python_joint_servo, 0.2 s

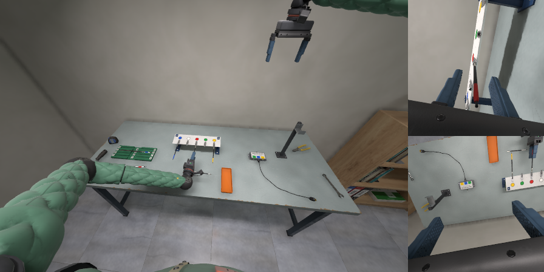R joints 124 47 -107 93 -67 97 -136, 801 -299 740, 0 0 -100, 0 100 0, 110. L joints 55 37 -108 99 -49 -71 -153, 776 103 119, 99 -14 -1, 0 8 -100, 44. Torso joints 915. Camera 151 1 881, 74 3 -67, 4 -100 0
right.servo_j([2.160, 0.819, -1.861, 1.615, -1.176, 1.701, -2.376])
right.gripper.move(0.110)
left.servo_j([0.966, 0.642, -1.878, 1.720, -0.857, -1.248, -2.664])
left.gripper.move(0.044)
torso.move(0.915)

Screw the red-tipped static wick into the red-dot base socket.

right.servo_j([2.161, 0.819, -1.860, 1.617, -1.176, 1.701, -2.375])
left.servo_j([0.937, 0.685, -1.892, 1.826, -0.888, -1.312, -2.705])
left.gripper.move(0.047)
